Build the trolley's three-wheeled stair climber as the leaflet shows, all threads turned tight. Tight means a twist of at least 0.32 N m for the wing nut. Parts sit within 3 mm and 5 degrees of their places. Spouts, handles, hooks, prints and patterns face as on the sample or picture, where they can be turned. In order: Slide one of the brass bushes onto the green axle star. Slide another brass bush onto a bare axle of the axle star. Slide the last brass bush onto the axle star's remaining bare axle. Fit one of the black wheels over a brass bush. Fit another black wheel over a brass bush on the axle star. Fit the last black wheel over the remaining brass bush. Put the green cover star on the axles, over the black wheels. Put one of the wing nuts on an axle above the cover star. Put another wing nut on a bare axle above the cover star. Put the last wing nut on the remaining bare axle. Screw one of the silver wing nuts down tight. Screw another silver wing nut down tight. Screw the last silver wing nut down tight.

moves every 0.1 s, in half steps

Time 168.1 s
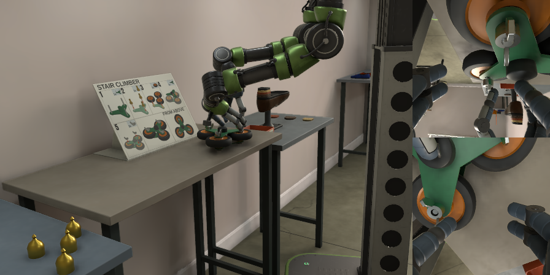C514 R528583634500600500448500585057t500463645i512538646m488538646e601509658 L523582607547571552427499568077t500547646i512453647m488454647e588511554

R533502455t500498501 Lt500498501
R509502443
R481502448500500500500t500496501
R459502460t500495500
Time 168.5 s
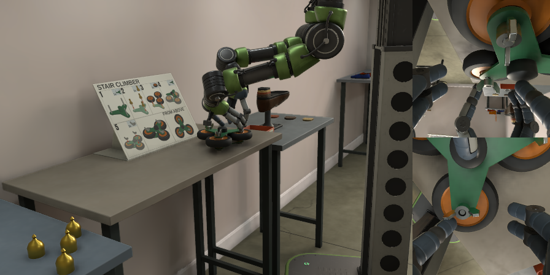C514 R530583626500600500447500585058t500462646i512538646m488538646e603509657 L523582607547571551427499568077t500548645i512453647m488454647e588511554

R444502485
R439500509t500497500
R453500536
R472500552t500501500
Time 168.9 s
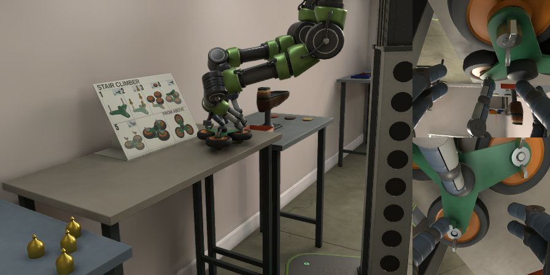C514 R522583628500600500447500585065t500456646i512538646m488538646e595507656 L523582607548571552427499568078t500548645i512453647m488454647e588511554

R500502557t500504500
R525502551t500506500
R547502533t500507499
R559504511t500506499
